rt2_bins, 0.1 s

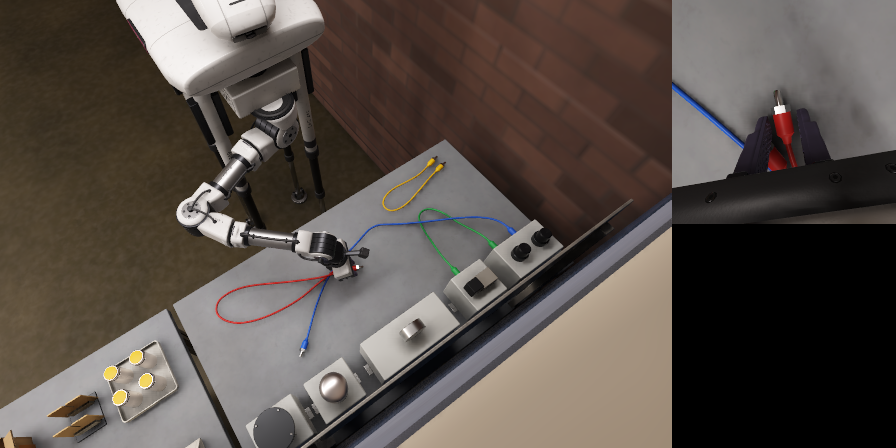R 671 -25 15, 12 32 -94, 93 -38 -1, 29. Base. Camera 1042 -269 1177, -40 22 -89, 55 83 -5

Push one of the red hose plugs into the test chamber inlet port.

0 128 128 128 128 128 128 255 128 128 128
